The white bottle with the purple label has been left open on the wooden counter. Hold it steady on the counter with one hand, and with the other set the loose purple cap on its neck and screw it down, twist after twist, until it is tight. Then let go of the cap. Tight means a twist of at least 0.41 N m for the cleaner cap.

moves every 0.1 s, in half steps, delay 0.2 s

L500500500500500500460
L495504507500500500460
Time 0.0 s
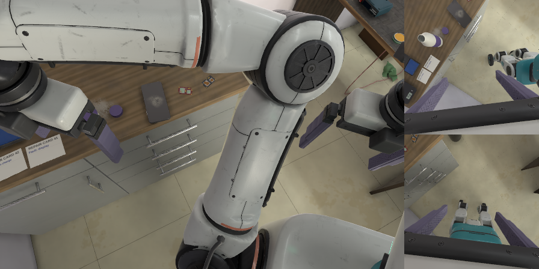C567 R575621293500600500595500468128e645564267 L455606291500600500595500468128e528554297

L487510518500500500460
L474522536500500500460
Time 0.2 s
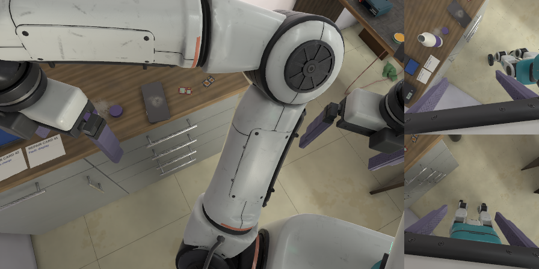C567 R575621293500600500595500468128e645564267 L454607292500600500595500468109e528554297

L461536556500500500472
L449546575
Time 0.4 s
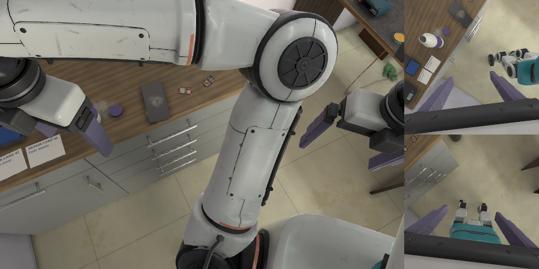C567 R575621293500600500595500468128e645564267 L450610296500600500595500468071e525555299

L442552586e448526536
L437556591e442530533
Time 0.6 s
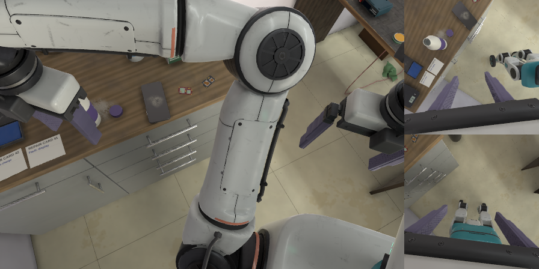C567 R575621293500600500595500468128e645564267 L444615305500600499595499468070e520558303

L436556593e436536532
L436556593e434540530
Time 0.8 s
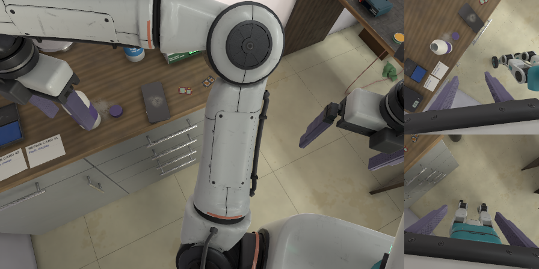C567 R575621293500600500595500468128e645564267 L439620313501600499595499468070e513561307

L436556593e431542527
L441554588e430542521
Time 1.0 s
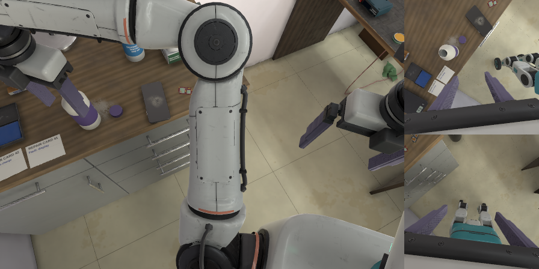C567 R575621293500600500595500468128e645564267 L430628326501600499595499468070e505566311

L446548581
L458536562
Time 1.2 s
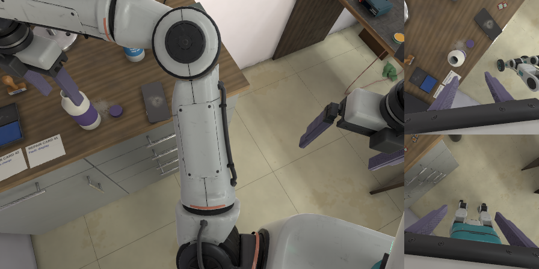C567 R575621293500600500595500468128e645564267 L424634335501600499595499468070e497571313

L473524540
L486512522
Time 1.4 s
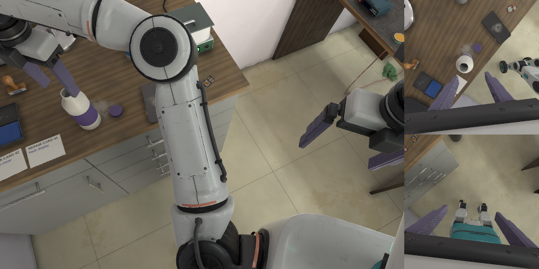C567 R575621293500600500595500468128e645564267 L420637340501600499595499468070e490575314

L494504509
hold
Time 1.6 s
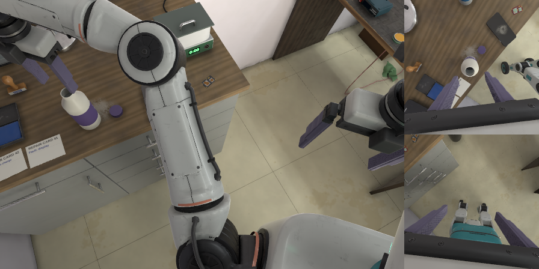C567 R575621293500600500595500468128e645564267 L419639342501600499595499468070e488577314

hold
L500500500500500500482
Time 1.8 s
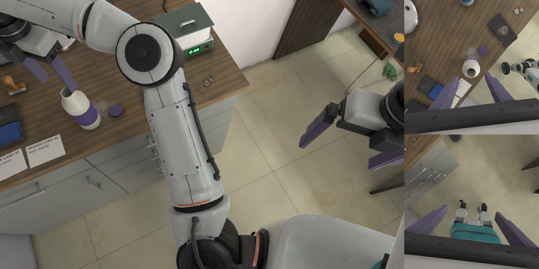C567 R575621293500600500595500468128e645564267 L419639343500600500595500468070e488577314

L500508500
L500522500
L498540502
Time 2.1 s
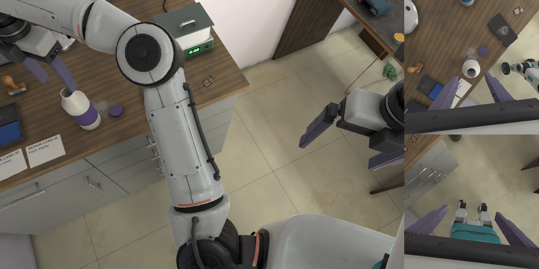C567 R575621293500600500595500468128e645564267 L419639343500600500595500468062e488577314

L498552502
L498548500
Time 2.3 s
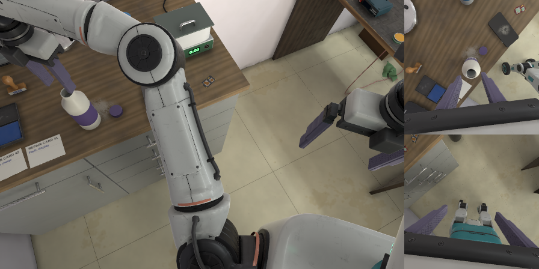C567 R575621293500600500595500468128e645564267 L418645343500600500595500468052e488579315

L500536500
L500524500
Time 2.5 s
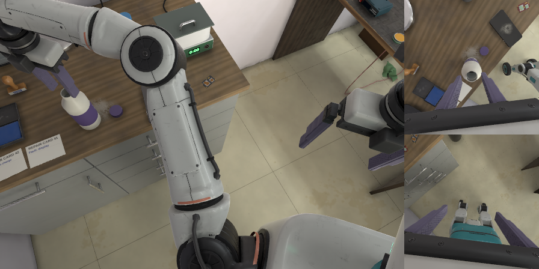C567 R575621293500600500595500468128e645564267 L418649343500600500595499468052e488581316

L500512500
hold
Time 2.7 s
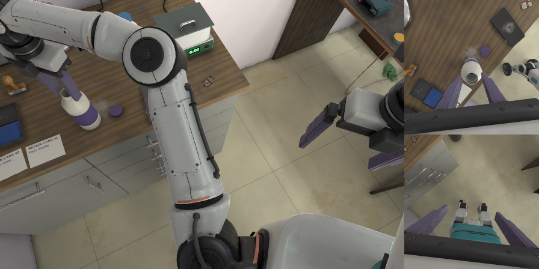C567 R575621293500600500595500468128e645564267 L418652343500600500595500468052e488583317

hold
L500500500500500500475
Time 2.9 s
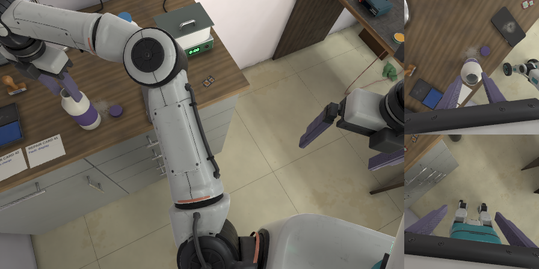C567 R575621293500600500595500468128e645564267 L418652343500600500595500468052e489583317

hold
hold
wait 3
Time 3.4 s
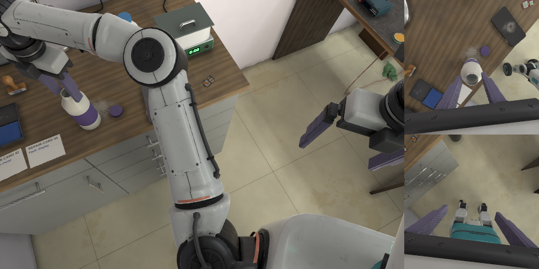C567 R575621293500600500595500468128e645564267 L418652343500600500595500468033e489583317

hold
hold
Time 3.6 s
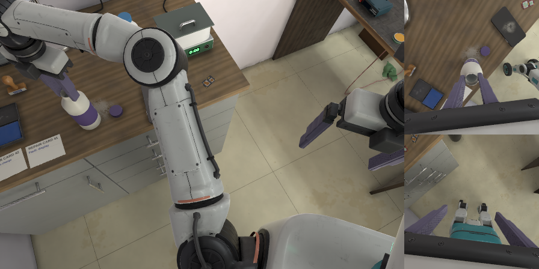C567 R575621293500600500595500468128e645564267 L418653343500600500595500468033e489583317

L500500500500500500490e499488494
Le494474485
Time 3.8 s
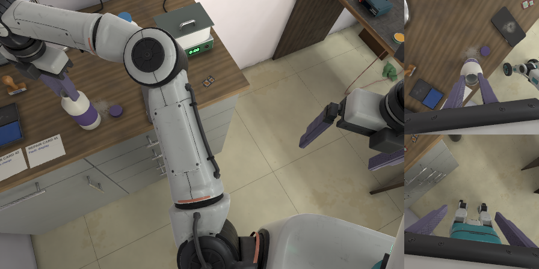C567 R575621293500600500595500468128e645564267 L418653343500600500595500468033e489583317

Le491466478
Le487466478
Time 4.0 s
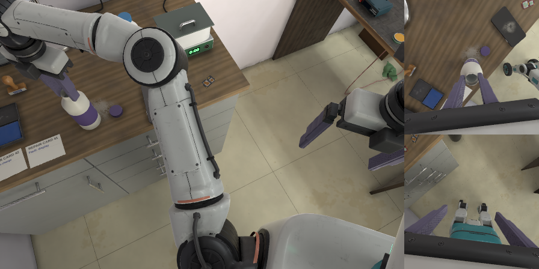C567 R575621293500600500595500468128e645564267 L418653343500600500595500468033e488580316

R500502502502500500476 L500498500e487472480
R497506508504498501500 L500494500e492482487
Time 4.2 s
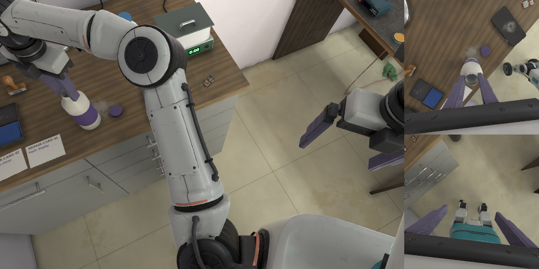C567 R575621293500600500595500468128e645564267 L418653343500600499595500468033e487576313

R495510517508494501500 L502484502
R491518529514490502500 L504472503
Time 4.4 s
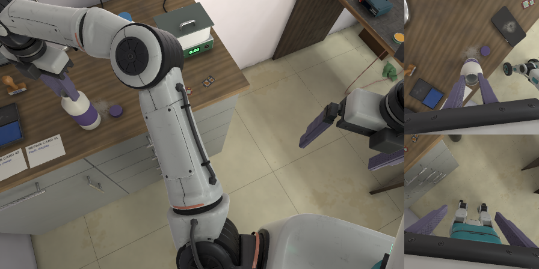C567 R575622294499600502595501468128e645564267 L418652343500600499595500468033e486574312

R490526539519486505500 L514468504
R487530544521482505500 L531468509
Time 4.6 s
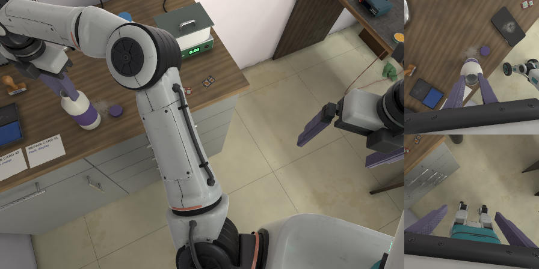C567 R574623296499600505596502471120e645565268 L418651343501600500595499468033e486574311

R486530550524482504500 L550474516
R483532552526482504500 L575484524
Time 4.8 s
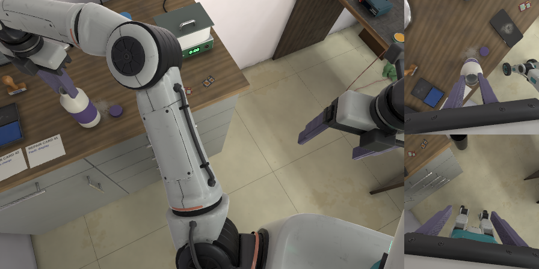C567 R573626300497599512597506477104e646567269 L420648344500600500595500468033e489572311

R484532550525482506500 L593494529
R486530550525482506500 L600496532
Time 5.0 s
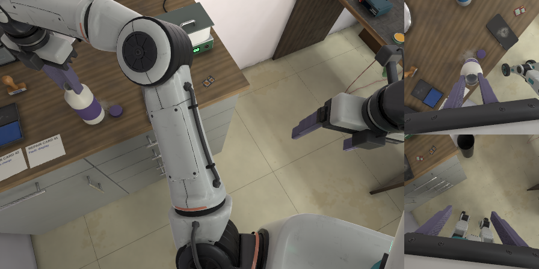C567 R571629306494598521598509485104e647568270 L427645346500600500595500468033e496570312

R484530550525482506500 L600496532e577492498
R482530548525482506500 L596498530e572492493
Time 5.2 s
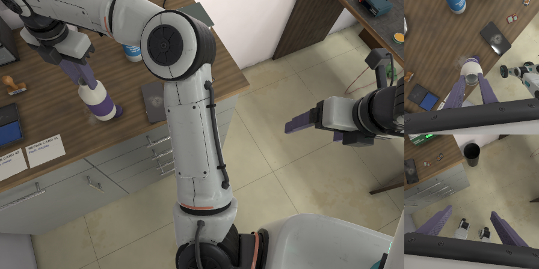C567 R569633312490595530599512493104e648571271 L437645349500600500595500468033e505570313

R484528548525482506500 L595496529e568498495
R484528550526484504500 L596496530e568502493
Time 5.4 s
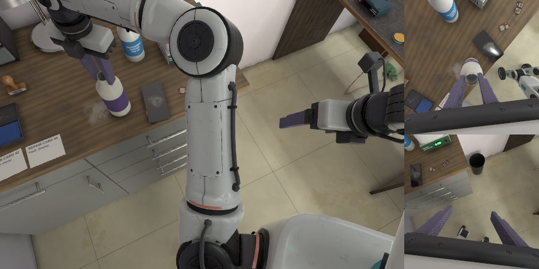C567 R566637319485591540599515503104e649573272 L451645354500600500595500468033e514569313

R484530550526484504500 L602496533e566504490
R482528546525482506500 L602496533e565508488
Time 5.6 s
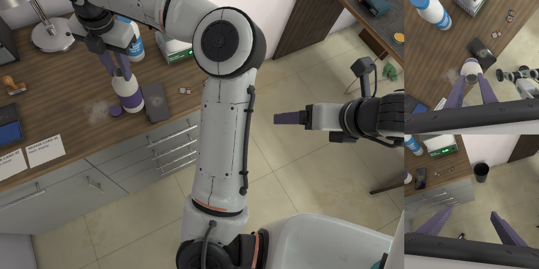C567 R565640323481587545598516509104e650575273 L459645357500600500595500468033e521569312

R485526544523482506500 L602498533e561510488
R485526544524484504500 L602498533e557512487
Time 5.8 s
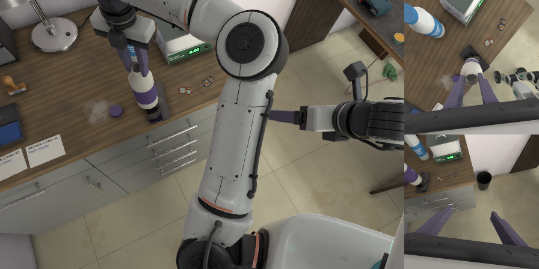C567 R562644330475581553597517519104e651578275 L473645361500600500595500468033e529570311

R482528546526484504500 L602496533e551512486
R481528545525482506500 L600496532e547514487
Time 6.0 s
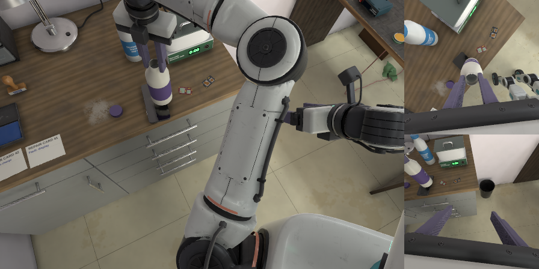C567 R561646334471577557595517525104e652582276 L482645364500600500595500468033e535571310

R482526548525482506500 L600498532e540514488
R484526548525482506500 L596498532
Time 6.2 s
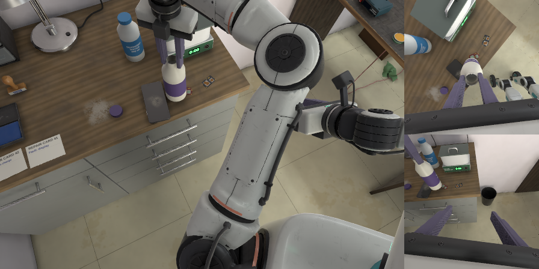C567 R559649339466571562593515533104e653586278 L493645368500600500595500468033e541573309

R482528546525482506500 L592496531
R482526546526482504500 L596496530
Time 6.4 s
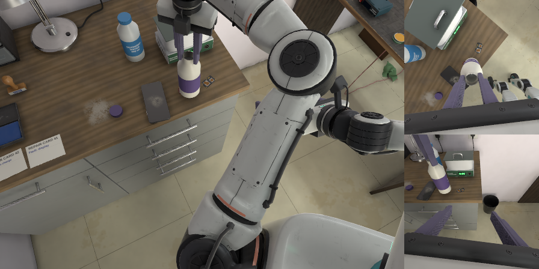C567 R557652344460564566590514541104e654592279 L504645372500600500595500468033e545575308

R482526546526482504500 L596500530
R482526546525482506500 L583506526
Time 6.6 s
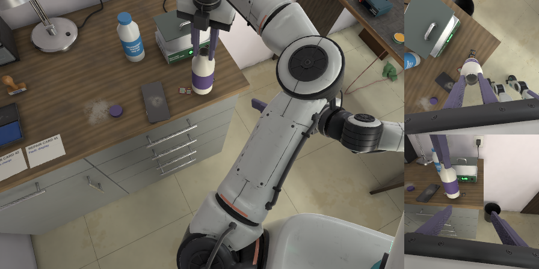C567 R555656349454557568587512549104e655599280 L514645375500600499595500468033e547577307

R483526542525484506500 L565512523
R484522538523484506500e507588497 L540520515
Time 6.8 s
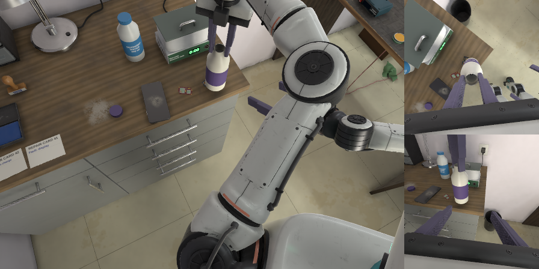C567 R552659355447547570582507557104e655607281 L527646379500600499595500468033e549580307

R487518530520486503500e501588494 L521522505
R493512521514492502500e502574490 L510522502
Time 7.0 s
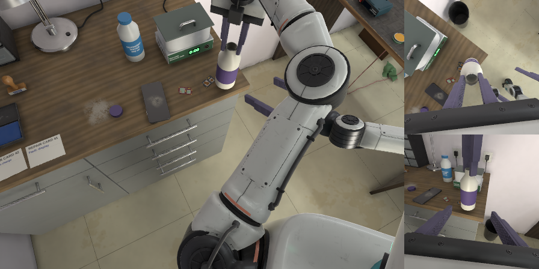C567 R550662360441540570578503563104e656616281 L532648381500600500595500468033e550582308

R496506512508496501500e499550492 L502516500
R499502506 L498510500
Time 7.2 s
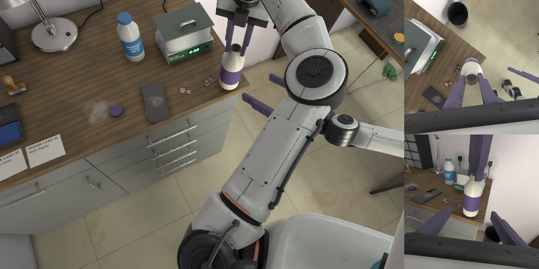C567 R549664362438536570575500566104e656624280 L533651381500600500595500468033e551583308

hold
hold
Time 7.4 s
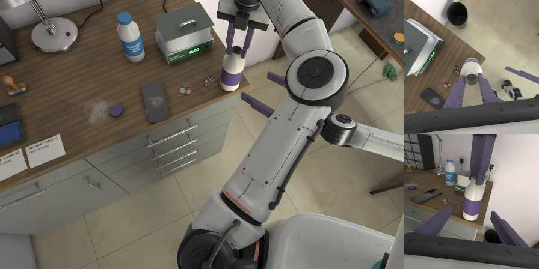C567 R549664363438535570575500566104e656627280 L533652381500600500595500468033e551584308

hold
hold
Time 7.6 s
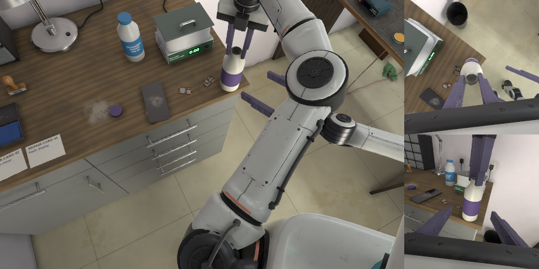C567 R549664363438535570575500566104e656627280 L533652381500600500595500468033e551584308

R491504509500500500488e489514502 L500500498500500500524
R480506521e475524506 L500504498
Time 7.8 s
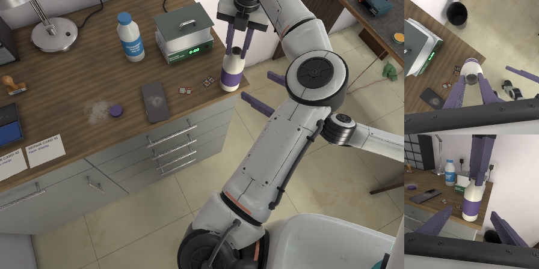C567 R549664363438535570575500566104e656627280 L533652381500600500595499468033e551584308

R468510537e456526511
R458514550e439524514 L498502500
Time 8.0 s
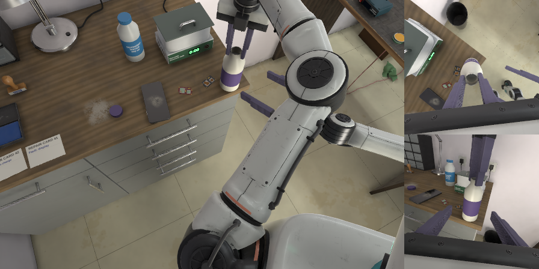C567 R547665365438535570575500566104e653629280 L533652381500600500595500468033e551584308

R450518559e422518518 L496492499
R448518560e414502519 L492478499
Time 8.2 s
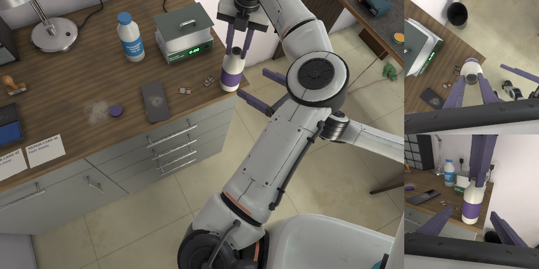C567 R542667371438535570575500566092e646632282 L533653381500600500595500468057e551584308

R455514552e423490514 L481466495
R467508539e438486510 L463464488
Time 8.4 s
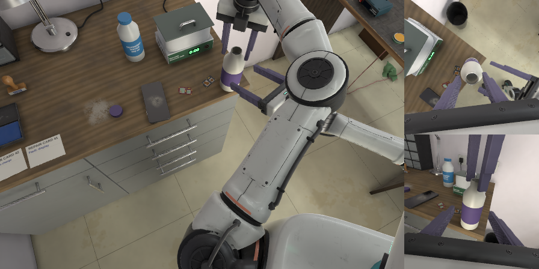C567 R536669377438535570575500567092e637632284 L532651381500600500595500468057e551583308

R480502525e458486507 L436472480e485470494
R490500515500502500465e475490504 L413486474500500500514e480472497
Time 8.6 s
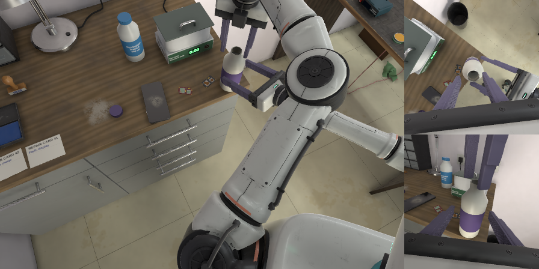C567 R533670381438535570575500566092e629630285 L530647380500600500595500468057e550581308

L402504470e477480502
R498500502 L400520470e477488506
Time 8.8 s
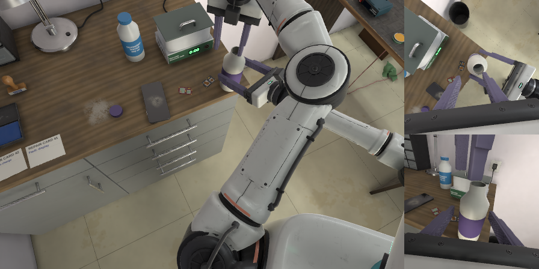C567 R532670383438534570575500566092e626629286 L522645378501600500595500468057e547577307

L400530470e474494512
L400536470e469498515
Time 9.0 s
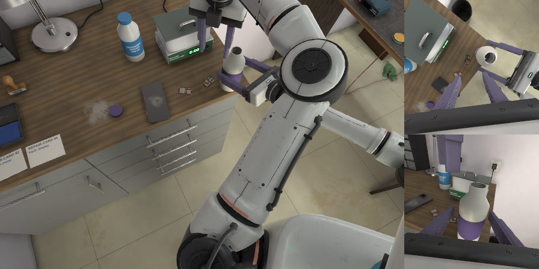C567 R531670384438535571575500566092e626629286 L511646374501600500595499468061e545576308

L398540467e463500518
L400540468e456502519
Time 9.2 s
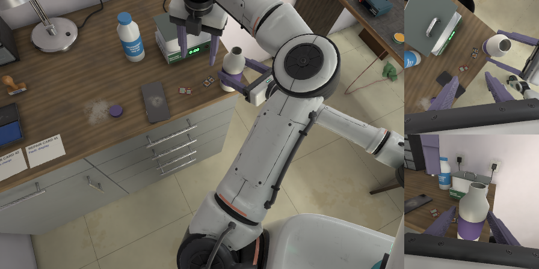C567 R531670384438535571575500566066e626629286 L500650371501600500595499468071e541575310

L400540470e452504521
L400540470e446506522
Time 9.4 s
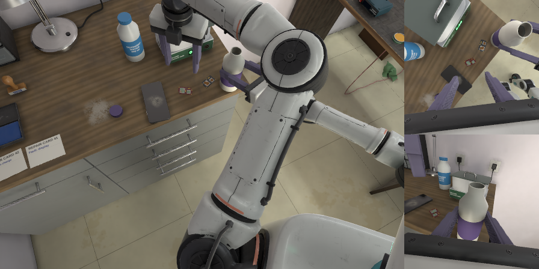C567 R531670384438535571575500566065e626629286 L488654367501600500595499468071e536575312

L400540468e442508521
L400540468e436510520
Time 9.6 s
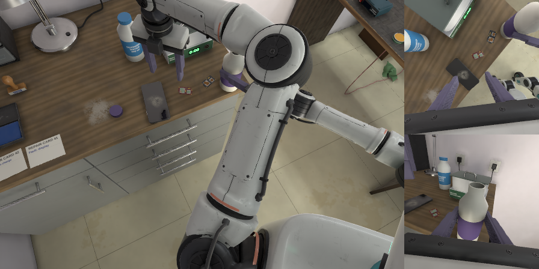C567 R531670384438535571575500566065e626629286 L477659363501600500595499468071e529576315

L396540467e428514519
L394542467e422518518
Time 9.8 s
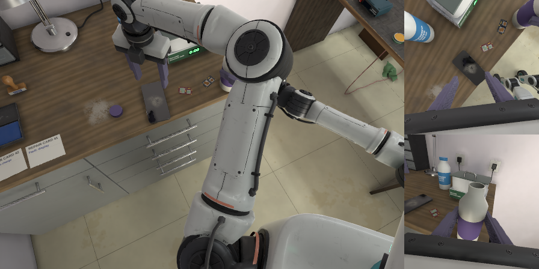C567 R531670384438535571575500566065e626629286 L466663360501600500595499468071e522577317

L405536473e429520513
L425530478e442516507
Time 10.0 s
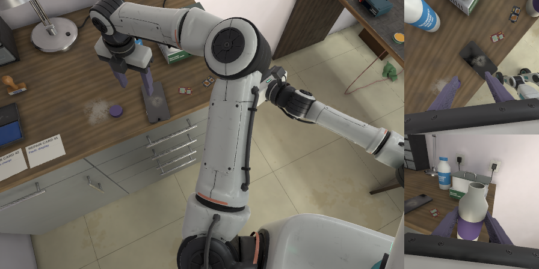C567 R531670384438535571575500566065e626629286 L454668356501600500595499468071e513579319

L450520484
L471512491
